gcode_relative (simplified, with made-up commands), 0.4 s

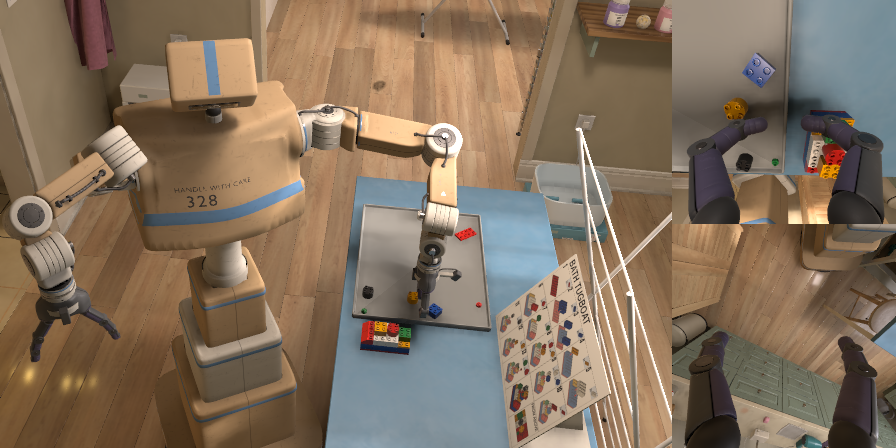R 406 -393 368, 0 0 -100, 0 100 0, 126, tips 0 -74 146, 0 74 147. L 335 442 72, 0 -1 -100, 91 -42 0, 35, tips 0 26 130, 0 -25 131. Base. Camera 1354 -311 1431, -68 33 -66, 40 92 5

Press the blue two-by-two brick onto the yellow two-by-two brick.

T1 G91 G1 X0.1 Y0.4 Z0.1
T2 G91 G1 X-7.1 Y47.1 Z-26.0 A0.2 B0.2 C1.3 S34.7
